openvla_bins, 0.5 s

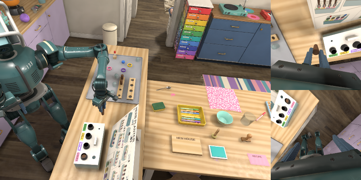R -540 125 802, -7 68 73, -67 51 -55, 110. L -199 112 1121, -8 68 73, -50 60 -62, 21. Base. Camera 1084, 7 -69 -72

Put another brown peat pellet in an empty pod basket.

128 128 128 128 128 128 255 95 188 59 127 152 153 45 128 128 128
